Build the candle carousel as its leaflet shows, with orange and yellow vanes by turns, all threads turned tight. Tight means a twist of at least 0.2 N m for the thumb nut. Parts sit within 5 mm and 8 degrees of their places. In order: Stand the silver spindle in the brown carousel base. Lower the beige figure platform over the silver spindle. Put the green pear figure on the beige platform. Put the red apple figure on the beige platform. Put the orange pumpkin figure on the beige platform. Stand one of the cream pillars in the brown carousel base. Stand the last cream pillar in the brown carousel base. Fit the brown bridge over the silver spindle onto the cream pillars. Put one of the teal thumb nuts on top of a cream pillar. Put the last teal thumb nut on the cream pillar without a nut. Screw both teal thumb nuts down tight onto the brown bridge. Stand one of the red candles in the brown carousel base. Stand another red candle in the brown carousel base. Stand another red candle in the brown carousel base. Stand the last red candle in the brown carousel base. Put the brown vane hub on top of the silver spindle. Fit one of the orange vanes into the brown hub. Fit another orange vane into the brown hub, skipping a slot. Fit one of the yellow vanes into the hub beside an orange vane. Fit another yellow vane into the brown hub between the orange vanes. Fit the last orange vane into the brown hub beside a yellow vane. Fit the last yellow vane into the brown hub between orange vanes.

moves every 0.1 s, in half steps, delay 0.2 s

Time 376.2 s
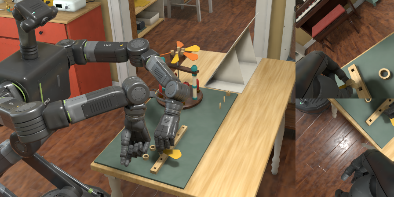C531 R469689467471565430521576561010t515529624i515564625m506543574r490540566l479539559e408646465 L497724523496600498545504589000t515462624i516441625m507456566r490460558l479460553e478664612

L500498502
L499494506m500499498r500499499l500499499
L501484518500496500500
L503472535500490500500
L508456554500482500500t502487496r499498499
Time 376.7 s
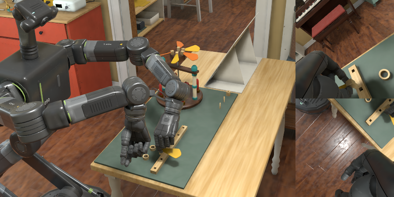C531 R469689467471565430521576561010t515529624i515564625m506543574r490540566l479539559e408646465 L497723524496600498545504589000t515462624i516441625m507456563r490458556l478459551e478664612

L509444571500474500500
L509436581500466498500e494436599
L508432585502460500500
L509432583502456500500
L509438579502454500500
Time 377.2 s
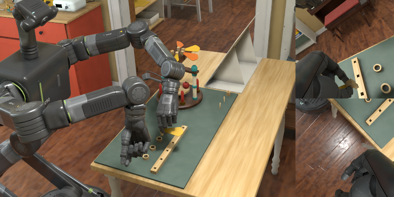C531 R469689468471565430521576561010t515529624i515564625m506543574r490540566l479539559e408645465 L500708543497600497519503598000t515463624i516441625m507455562r489457556l478458551e477649637

L510438575500452500500e463440578
L510438575500452500500e456438571
L509440573502450500500
L507440571502448498500e455454557
L507444571502446500500e460478560
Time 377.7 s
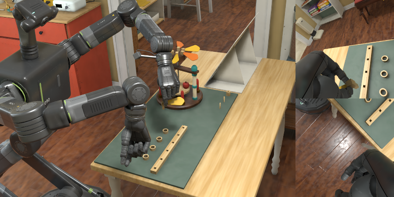C531 R469689468471565430521576561010t515529624i515564625m506543574r490540566l479539559e408646465 L503692563498600497475503597000t515463624i516441625m507455562r489457556l478458551e467633659

L507444569500446500500e465492556
L509444569500446500500e466496551
L510444567500446500500e467494543
L508444567500446500500e473500538
L506444566500444500500e476500530
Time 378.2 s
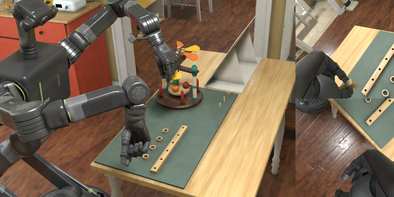C531 R469689468471565430521576561010t515529624i515564625m506543574r490540566l479539559e408646465 L505679580500600496435503576000t515463624i516441625m507455562r489457556l478458551e458630671

L506446566500446500500e481504523
L508444567500446500500e485500515
L508444567500444500500e490500512
L508444567500444502500e490496508
L508444567500446502500e493496503
